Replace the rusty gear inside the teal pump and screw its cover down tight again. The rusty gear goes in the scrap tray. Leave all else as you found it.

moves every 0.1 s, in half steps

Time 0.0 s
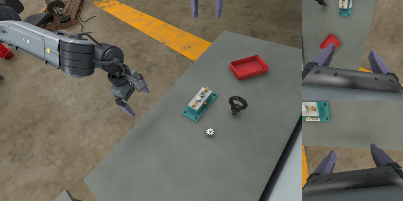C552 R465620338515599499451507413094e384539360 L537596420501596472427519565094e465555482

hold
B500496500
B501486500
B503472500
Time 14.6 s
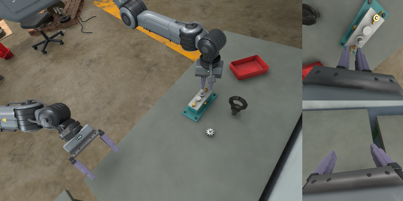C552 R439627287559562448442488419094e319571311 L531644367499600500405499530019e464582427

L500500500500588500500
L502500501498602499500
L500500500500604500500
L500500500500604500500e525488504
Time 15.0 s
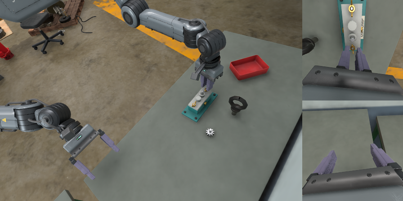C552 R439627287559562448442488419094e319571311 L531644367500600500440500580019e466581429

L501500498500604500500
L502500501500604500500
L500500500499604502500
L500500500499604502500
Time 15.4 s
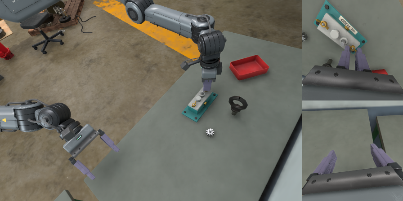C552 R439627287559562448442488419094e319571311 L531644367500600500525500597019e472578429

L500498500500604500500
L500498500500604500500e538466499
L500500500502604501500
L502500501502604501500
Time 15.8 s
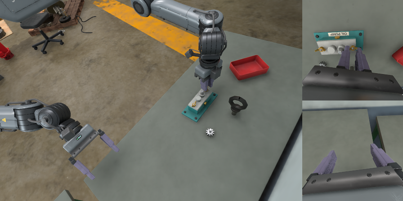C552 R439627287559562448442488419094e319571311 L531644367500600500587500549019e480571429

L500500500500604500500
L500500500500604500500
L500500500500604500500
L501498498500604500500
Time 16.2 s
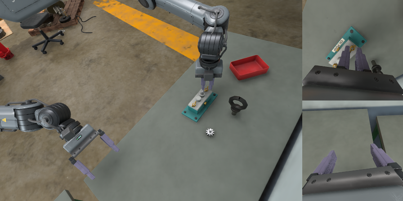C552 R439627287559562448442488419094e319571311 L531644367501600500596499472019e486565429

L500500500502604501500
L499500502502604501500
L498500499499604502500
L500500500499604502500
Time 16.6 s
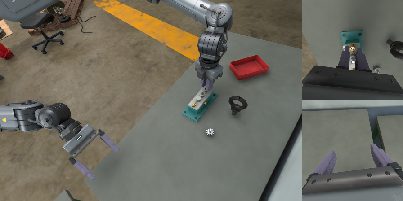C552 R439627287559562448442488419094e319571311 L531644367500600500547500412019e489560428

L500500500500604500500
L501498498500604500500
L500500500500606500500
L500500500500606500500
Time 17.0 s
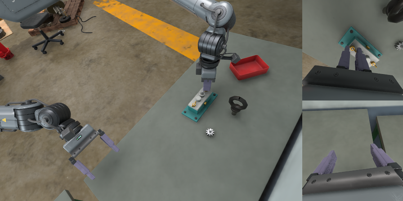C552 R439627287559562448442488419094e319571311 L531644367500600500470500405019e491556427

L500500500500604500500
L500498500500604500500
L500500500500604500500
L500500500500604500500e504494498
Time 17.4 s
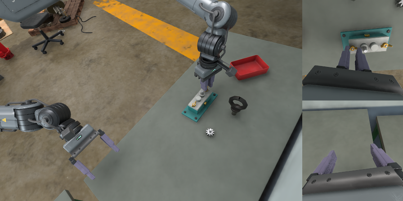C552 R439627287559562448442488419094e319571311 L531644367500600500416500446019e493553426

L500500500500604500500
L498500499499606502500
L500500500500598500500
L500500500500560500500
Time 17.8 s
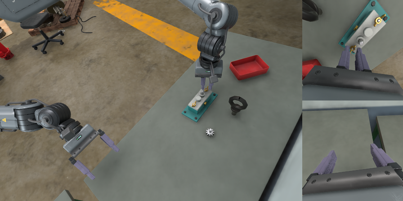C552 R439627287559562448442488419094e319571311 L531644367500600500405500530019e494551426

hold
hold
L501500498500500500500
hold
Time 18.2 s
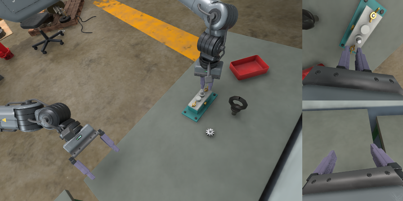C552 R439627287559562448442488419094e319571311 L531644367500600500408500539019e494551425

hold
L500516500
L500530500500492500500
L497524500500456500500
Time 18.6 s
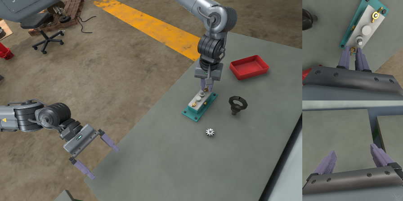C552 R439627287559562448442488419094e319571311 L531646367500600500407500538019e493552423

L500508500500416500491
L502500501500398500500
L500500500500396500500
L500500497500396500500
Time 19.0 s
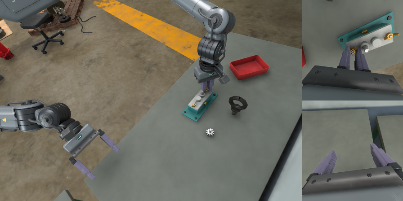C552 R439627287559562449442488419094e319571311 L531648367500600500405500468013e492554424

L500500497500396500500
L501500498500394500500e493520510
L501500498500394500497
L501500498500396497500
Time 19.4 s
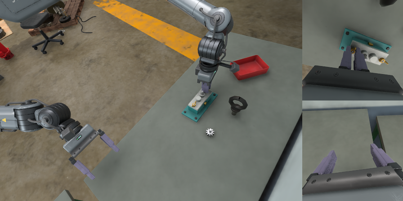C552 R438627287559562449442488419094e319571311 L531648367499600500457500410013e490557425

L501500498500396497500
L501500498500394500500
L503500500500394500500
L503500500500396500500
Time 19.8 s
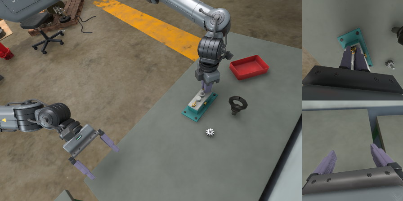C552 R439627287559562448442488419094e319571311 L531648367500600500525500403013e488561427

L503500500500396500500
L503500500500394500500
L502500501500394500500
L502500501501396498500
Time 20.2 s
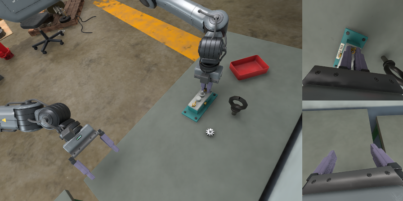C552 R439627287559562448442488419094e319571311 L531648367500600500591500460013e486565428

L502500501501396498500e475532506
L502500501500396500500
L502500501500396500500
L500500500500396500500
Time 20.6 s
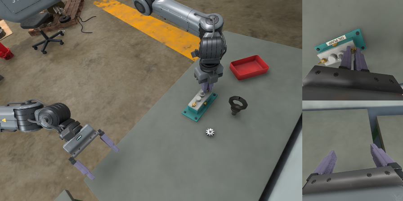C552 R439627287559562448442488419094e319571311 L531648367500600500593500537013e480572429

L500500500500396500500
L499500502500394500500
L499500502500396500500
L499500502500396500500
